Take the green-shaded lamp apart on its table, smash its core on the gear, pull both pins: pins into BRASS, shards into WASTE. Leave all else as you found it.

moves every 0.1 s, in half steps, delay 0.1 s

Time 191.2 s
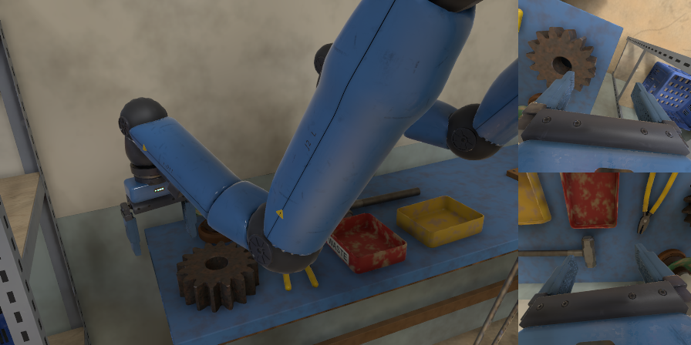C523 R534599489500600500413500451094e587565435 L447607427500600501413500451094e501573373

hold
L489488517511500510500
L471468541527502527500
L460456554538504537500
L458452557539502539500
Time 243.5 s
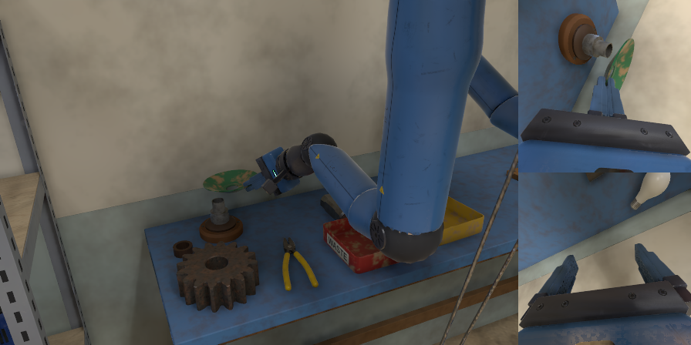C523 R601596549485591539401489489094e635575457 L486613497434553553459415534002e545583390

L568562529501534498500
L555574525500534500500
L538584519502534501500
L524586510502532501500
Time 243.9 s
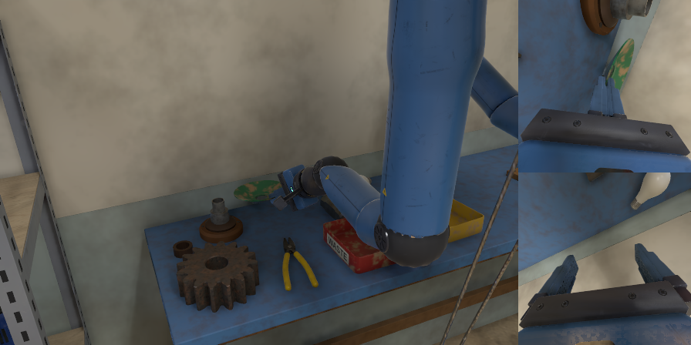C523 R601596549485591539401489489094e635575457 L500628504450554568468416543002e546583387

L510566503502520501500
L502542501
L500524500
L501512498
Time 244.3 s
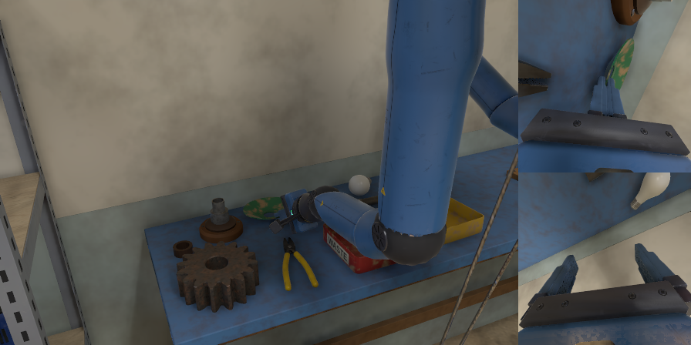C523 R601596549485591539401489489094e635575457 L502640505459552575475415546002e546583388

L501510498
hold
hold
hold
L500500500500500500500
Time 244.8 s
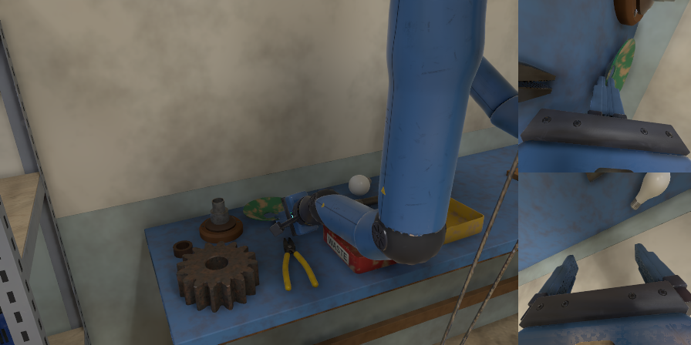C523 R601596549485591539401489489094e635575457 L502641505458551575475414545002e545583389

hold
hold
hold
L500502500498500499514
hold
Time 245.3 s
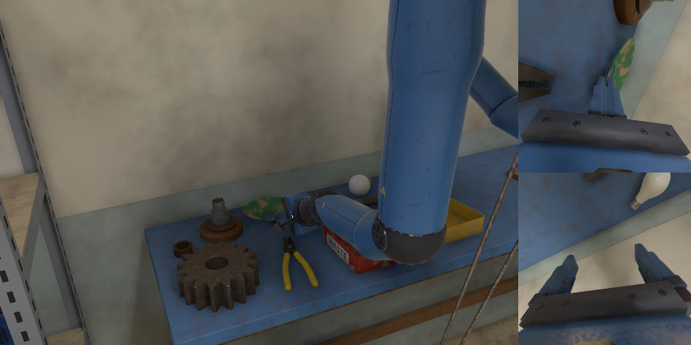C523 R601596549485591539401489489094e635575457 L502641505458551575475414544002e546583388

hold
L499500502500500500500
hold
hold
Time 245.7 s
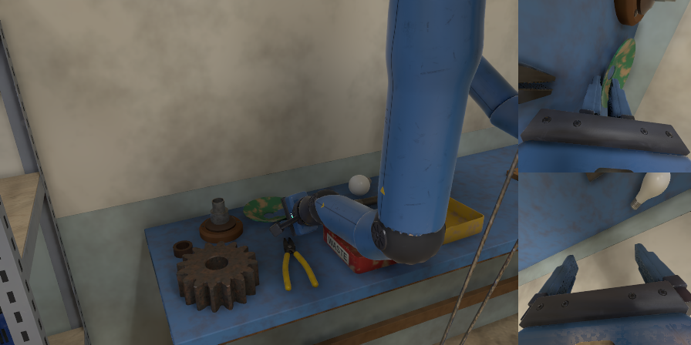C523 R601596549485591539401489489094e635575457 L502641505458551575475414545016e545583389

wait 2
L514482476498500499500
L524466456497500501540
L507464468488506505540
L483468489473514509540
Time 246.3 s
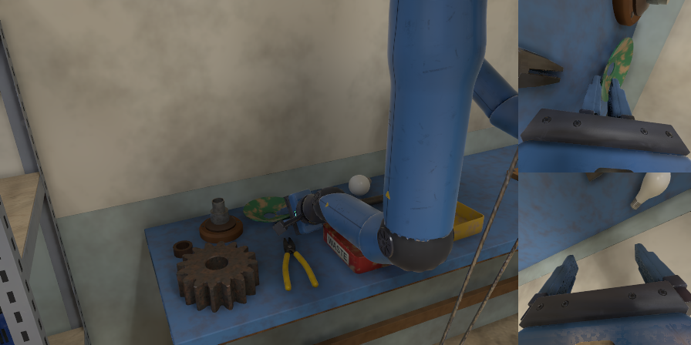C523 R601596549485591539401489489094e635575457 L505638500458552574475415546016e547583382

L465472503462522510536
L454474506455528509500
L445474506450532511500
L440470504448538510500
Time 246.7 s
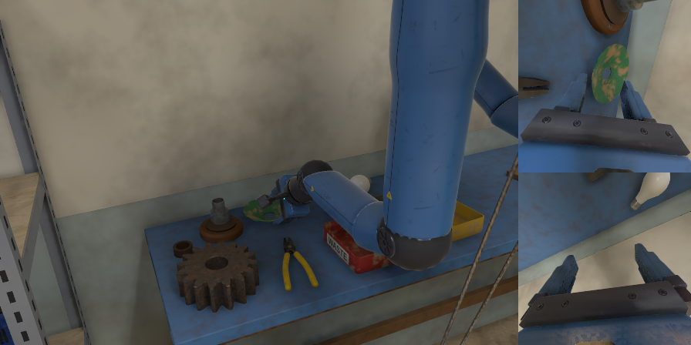C523 R601596549485591539401489489094e635575457 L498631499465568565490429569056e546583387

L437468502447542507500
L437468500446544505500
L438468503448546501500
L437468502453548497500
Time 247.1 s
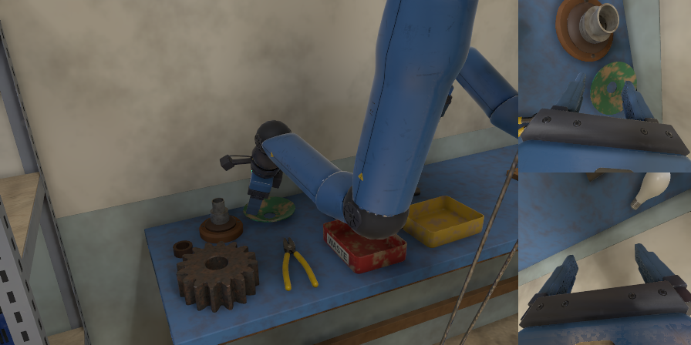C523 R601596549485591539401489489094e635575457 L484624500477588542519461590060e536580405

L437470502454548493500
L437472502455550491500
L445488499461546489500
L456506498469540487500
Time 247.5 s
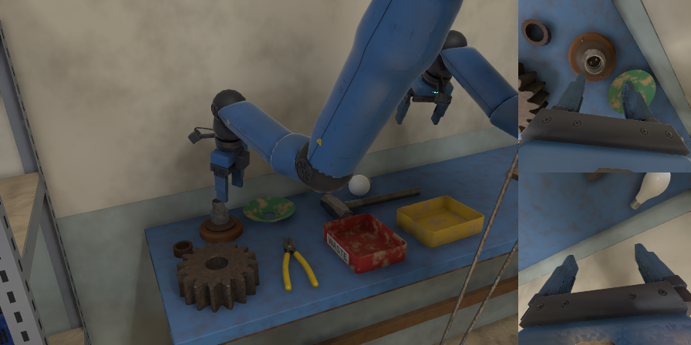C523 R601596549485591539401489489094e635575457 L470618501492599515552491585060e519568426

L477510497482524491500
hold
hold
hold
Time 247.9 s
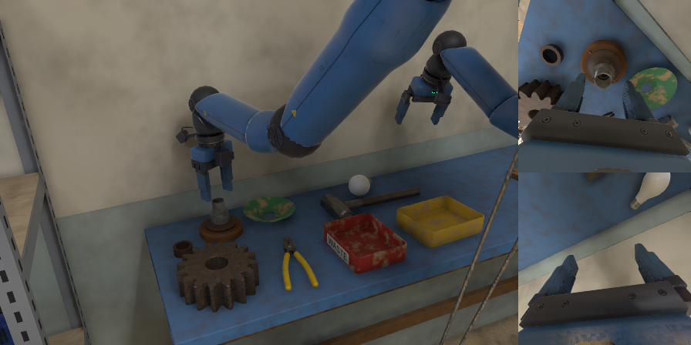C523 R600596549485591539401489489094e635575457 L464620500501600500568500574060e510559435

L501524498
L501552498500500500500
L501560498
L500554500
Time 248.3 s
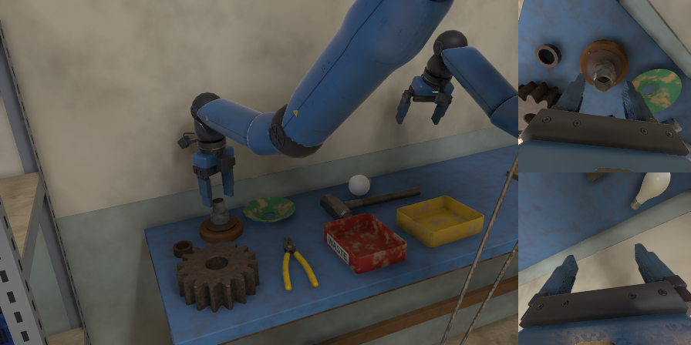C523 R601596549485591539401489489094e635575457 L464625500500600500567500574060e510559436

L501538498
L501520498
L501508498
hold
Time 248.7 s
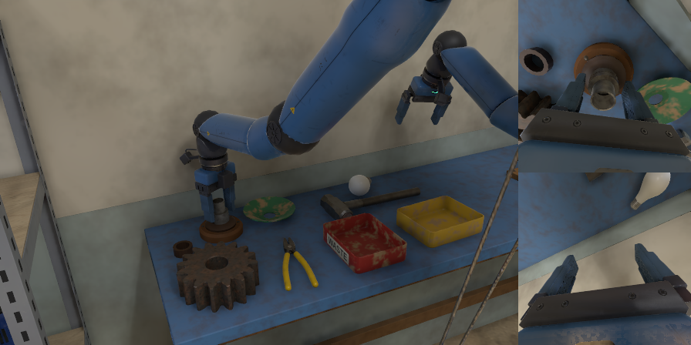C523 R601596549485591539401489489094e635575457 L464634500500600500567500574060e510557437

hold
L500498500500500500460
L500500500500500500460
L500500500500500500460
hold
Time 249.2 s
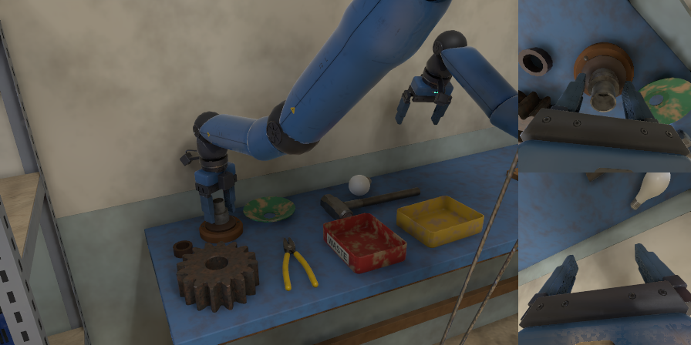C523 R601596549485591539401489489094e635575457 L464634500500600500567500574057e510558437

L500498500500500500460
L502498501500500500490
L502498501500500500490
L500498500500500500490
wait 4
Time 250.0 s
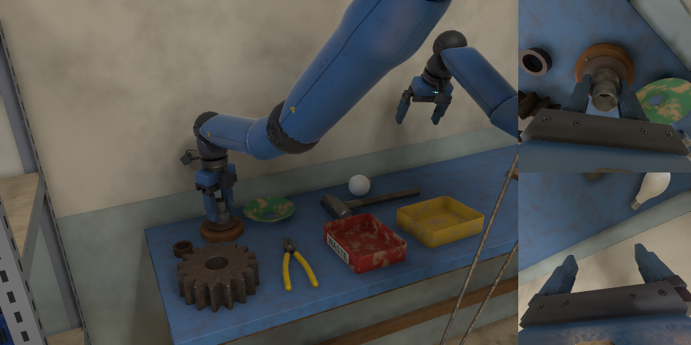C523 R601596549485591539401489489094e635575457 L464634500500600500567500574045e510557437

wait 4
L499504497
L499510497500498500500
L499512497500488500500
L498512499500472500500
L498512499500440500500
